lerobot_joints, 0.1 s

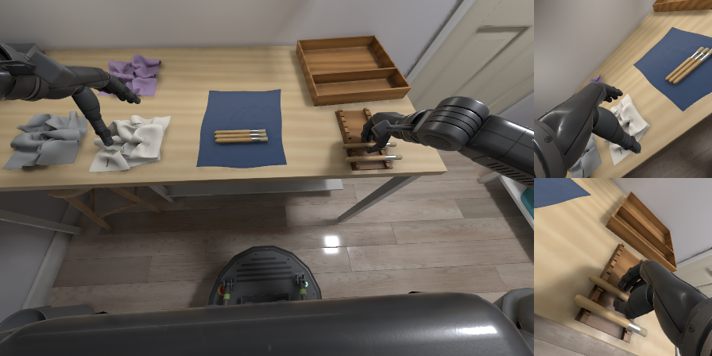R joints 69 79 -67 126 51 -62 55, 462 -321 34, 1 0 -100, 100 0 1, 25, tips 15 27 124, 21 67 125, 4 66 125, -12 67 122, -27 69 110. L joints 104 77 -77 127 77 -75 42, 453 286 173, 0 0 -100, -99 17 0, 96, tips 15 12 123, 21 -106 124, 4 -106 125, -13 -107 122, -28 -104 102. Torso joints 175. Base. Head -3 54. Camera 149 -4 474, 44 -3 -90, -5 -100 1
{"right_j1.pos": 68.6, "right_j2.pos": 78.8, "right_j3.pos": -67.5, "right_j4.pos": 126.1, "right_j5.pos": 50.6, "right_j6.pos": -62.5, "right_j7.pos": 54.8, "right_grip.pos": 26, "right_thumb_x.pos": 15.1, "right_thumb_y.pos": 26.8, "right_thumb_z.pos": 123.8, "right_index_x.pos": 20.9, "right_index_y.pos": 66.6, "right_index_z.pos": 124.9, "right_middle_x.pos": 3.9, "right_middle_y.pos": 66.4, "right_middle_z.pos": 125.0, "right_ring_x.pos": -12.3, "right_ring_y.pos": 66.9, "right_ring_z.pos": 121.8, "right_little_x.pos": -27.2, "right_little_y.pos": 68.7, "right_little_z.pos": 109.6, "left_j1.pos": 104.4, "left_j2.pos": 76.7, "left_j3.pos": -77.2, "left_j4.pos": 126.8, "left_j5.pos": 76.8, "left_j6.pos": -74.9, "left_j7.pos": 42.1, "left_grip.pos": 100, "left_thumb_x.pos": 15.1, "left_thumb_y.pos": 12.0, "left_thumb_z.pos": 123.1, "left_index_x.pos": 21.1, "left_index_y.pos": -105.7, "left_index_z.pos": 124.2, "left_middle_x.pos": 4.0, "left_middle_y.pos": -106.2, "left_middle_z.pos": 125.3, "left_ring_x.pos": -12.5, "left_ring_y.pos": -106.9, "left_ring_z.pos": 121.6, "left_little_x.pos": -28.1, "left_little_y.pos": -104.4, "left_little_z.pos": 102.2, "t1.pos": 175.2, "forward.pos": 0.0, "left.pos": 0.0, "turn_left.pos": 0.0, "pan.pos": -3.1, "tilt.pos": 53.7}

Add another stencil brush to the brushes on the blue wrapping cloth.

{"right_j1.pos": 68.3, "right_j2.pos": 78.7, "right_j3.pos": -67.6, "right_j4.pos": 126.0, "right_j5.pos": 50.0, "right_j6.pos": -62.3, "right_j7.pos": 55.1, "right_grip.pos": 26, "right_thumb_x.pos": 15.3, "right_thumb_y.pos": 26.8, "right_thumb_z.pos": 123.8, "right_index_x.pos": 20.9, "right_index_y.pos": 66.7, "right_index_z.pos": 124.9, "right_middle_x.pos": 3.9, "right_middle_y.pos": 66.9, "right_middle_z.pos": 125.0, "right_ring_x.pos": -12.4, "right_ring_y.pos": 67.4, "right_ring_z.pos": 122.1, "right_little_x.pos": -27.2, "right_little_y.pos": 68.6, "right_little_z.pos": 109.6, "left_j1.pos": 104.4, "left_j2.pos": 76.7, "left_j3.pos": -77.2, "left_j4.pos": 126.8, "left_j5.pos": 76.8, "left_j6.pos": -74.8, "left_j7.pos": 42.1, "left_grip.pos": 100, "left_thumb_x.pos": 15.1, "left_thumb_y.pos": 12.0, "left_thumb_z.pos": 123.1, "left_index_x.pos": 21.1, "left_index_y.pos": -105.7, "left_index_z.pos": 124.2, "left_middle_x.pos": 4.0, "left_middle_y.pos": -106.2, "left_middle_z.pos": 125.3, "left_ring_x.pos": -12.5, "left_ring_y.pos": -106.9, "left_ring_z.pos": 121.6, "left_little_x.pos": -28.1, "left_little_y.pos": -104.4, "left_little_z.pos": 102.2, "t1.pos": 175.2, "forward.pos": 0.1, "left.pos": 0.0, "turn_left.pos": 0.0, "pan.pos": -3.1, "tilt.pos": 53.7}
